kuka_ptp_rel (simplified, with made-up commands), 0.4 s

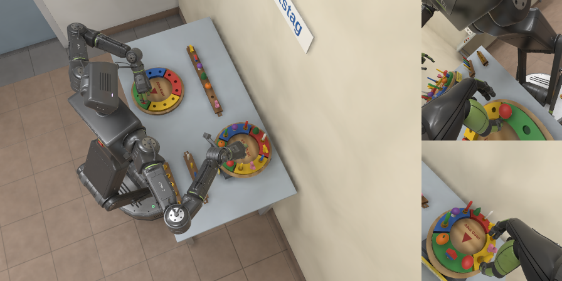R joints 59 111 -64 132 69 -49 44, 351 -431 235, 5 -1 -100, 99 -15 5, 60, tips 15 9 125, 24 84 126, 6 84 125, -10 40 66, -21 39 60. L joints 61 66 -81 130 104 -61 -62, 248 148 115, -3 -5 -100, 43 90 -5, 48, tips 15 -15 124, 24 -78 125, 6 -78 125, -10 -40 64, -22 -39 56. Torso joints 454. Base. Camera -72 -722 1712, 24 26 -93, 74 -67 1

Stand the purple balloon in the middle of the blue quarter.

R: PTP_REL {A1 0.05, A2 0.01, A3 0.16, A4 -0.02, A5 0.22, A6 -0.14, A7 -0.13}
R: GRIP(60.4)
L: PTP_REL {A1 8.54, A2 -2.72, A3 1.84, A4 -4.72, A5 -3.71, A6 1.75, A7 21.48}
L: GRIP(48.6)
L: SET_ring({ring_x 0.0, ring_y 0.7, ring_z 1.1})
L: SET_little({little_x 0.8, little_y 0.1, little_z 1.6})
SET_torso({t1 -0.9})
